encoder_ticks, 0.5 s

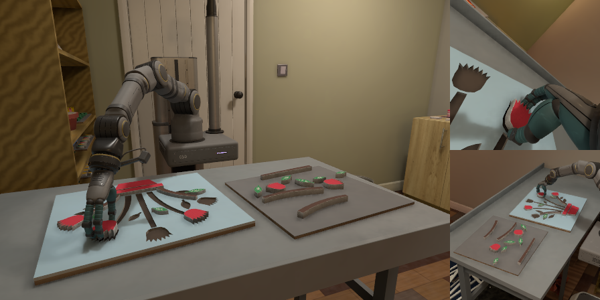R joints 39 61 16 60 -16 24 0, 619 -298 35, 0 0 -100, 92 -39 0, 49, tips 13 9 104, 18 70 105, 3 71 105. Torso joints 523. Base. Camera 1211 -233 329, -92 32 -24, 33 94 -2
2492,2739,2231,2730,1866,2322,2049,49,13,9,104,18,70,105,3,71,105,523,0,0,2048

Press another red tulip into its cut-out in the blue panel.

2491,2748,2229,2727,1865,2316,2048,46,13,10,104,18,70,105,3,69,105,523,0,0,2048
